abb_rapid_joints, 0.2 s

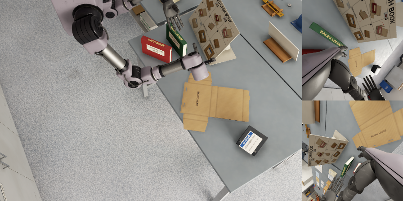R joints 22 8 93 60 -102 94, 526 -121 337, -12 99 -7, 25 -3 -97, 96, tips 23 -32 114, 30 143 97, 5 134 117, -20 145 97, -45 124 83. L joints 1 4 119 46 -89 113, 474 117 336, 29 -95 -7, -21 -14 97, 96, tips 23 32 114, 30 -143 97, 5 -134 118, -20 -145 97, -44 -122 85. Torso joints 674. Base. Camera 274 -1048 1581, 0 47 -88, 100 -8 -5
T_ROB_R: MoveAbsJ [21.7,8.1,92.8,60.2,-101.9,93.6], vmax, fine, tool0;
T_ROB_R: g_MoveTo 96.0;
T_ROB_R: Set_thumb [23.4,-31.5,113.8];
T_ROB_R: Set_index [30.3,143.2,96.7];
T_ROB_R: Set_middle [5.0,133.8,117.1];
T_ROB_R: Set_ring [-20.1,144.9,97.4];
T_ROB_R: Set_little [-44.7,124.0,83.3];
T_ROB_L: MoveAbsJ [1.1,3.9,119.2,46.3,-89.3,113.4], vmax, fine, tool0;
T_ROB_L: g_MoveTo 96.0;
T_ROB_L: Set_thumb [23.1,31.7,113.6];
T_ROB_L: Set_index [30.3,-143.2,96.7];
T_ROB_L: Set_middle [5.0,-133.5,117.5];
T_ROB_L: Set_ring [-20.1,-145.1,97.3];
T_ROB_L: Set_little [-44.3,-122.0,85.2];
Set_torso [674.3];
Set_base [0.0,0.0,0.0];

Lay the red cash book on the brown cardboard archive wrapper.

T_ROB_R: MoveAbsJ [21.6,8.0,93.0,60.1,-101.9,93.7], vmax, fine, tool0;
T_ROB_R: Set_thumb [23.0,-32.2,113.2];
T_ROB_R: Set_index [30.3,142.9,96.4];
T_ROB_R: Set_middle [5.0,133.8,116.9];
T_ROB_R: Set_ring [-20.3,144.9,97.4];
T_ROB_R: Set_little [-44.7,123.6,83.6];
T_ROB_L: MoveAbsJ [1.2,3.9,119.2,46.3,-89.3,113.4], vmax, fine, tool0;
T_ROB_L: Set_thumb [23.1,32.4,114.1];
T_ROB_L: Set_index [30.3,-142.9,96.4];
T_ROB_L: Set_middle [5.0,-134.0,117.8];
T_ROB_L: Set_ring [-20.4,-145.1,97.3];
T_ROB_L: Set_little [-44.7,-121.9,85.3];
Set_base [-16.3,-35.7,7.6];
